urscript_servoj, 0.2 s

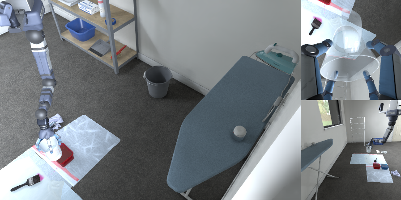R joints 4 10 86 1 -72 -26, 457 -38 564, 39 -3 -92, 86 36 35, 115, tips 0 -70 146, 62 -1 146, 0 62 146, -63 -2 146. Torso joints 205. Base. Camera 1376 511 1994, -65 10 -76, 15 99 -1
servoj([0.0770, 0.1726, 1.4946, 0.0155, -1.2647, -0.4585])
rq_move(59)
set_thumb([0.000, -0.070, 0.146])
set_index([0.062, -0.001, 0.146])
set_middle([0.000, 0.062, 0.146])
set_ring([-0.063, -0.002, 0.146])
set_torso([0.205])
set_base([0.000, 0.000, 0.0000])

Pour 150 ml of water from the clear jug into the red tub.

servoj([0.0767, 0.1743, 1.5149, 0.0172, -1.2864, -0.4600])
rq_move(84)
set_thumb([0.001, -0.026, 0.141])
set_index([0.006, -0.009, 0.130])
set_middle([-0.004, 0.011, 0.133])
set_ring([-0.008, -0.001, 0.131])
set_torso([0.179])
set_base([0.000, 0.000, 0.0001])
